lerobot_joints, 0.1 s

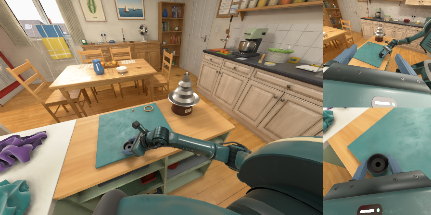R joints 29 31 -54 114 -143 51 6, 448 9 40, 46 65 -61, 82 -57 1, 56. L joints 2 56 43 107 -49 88 -53, 362 362 357, 39 -90 -17, -91 -37 -17, 110. Torso joints 372. Base. Head -22 38. Camera 110 -32 512, 73 -29 -62, -37 -93 0
{"right_j1.pos": 28.7, "right_j2.pos": 30.8, "right_j3.pos": -53.9, "right_j4.pos": 113.7, "right_j5.pos": -143.2, "right_j6.pos": 51.0, "right_j7.pos": 6.0, "right_grip.pos": 51, "left_j1.pos": 2.0, "left_j2.pos": 55.7, "left_j3.pos": 42.5, "left_j4.pos": 106.6, "left_j5.pos": -48.5, "left_j6.pos": 88.2, "left_j7.pos": -52.6, "left_grip.pos": 100, "t1.pos": 371.9, "forward.pos": 0.0, "left.pos": 0.0, "turn_left.pos": 0.0, "pan.pos": -21.6, "tilt.pos": 38.1}

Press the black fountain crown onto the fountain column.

{"right_j1.pos": 28.7, "right_j2.pos": 30.8, "right_j3.pos": -53.9, "right_j4.pos": 113.7, "right_j5.pos": -143.2, "right_j6.pos": 51.0, "right_j7.pos": 6.0, "right_grip.pos": 43, "left_j1.pos": 2.0, "left_j2.pos": 55.7, "left_j3.pos": 42.5, "left_j4.pos": 106.6, "left_j5.pos": -48.5, "left_j6.pos": 88.2, "left_j7.pos": -52.5, "left_grip.pos": 100, "t1.pos": 371.9, "forward.pos": -0.1, "left.pos": 0.0, "turn_left.pos": 0.0, "pan.pos": -21.5, "tilt.pos": 38.0}
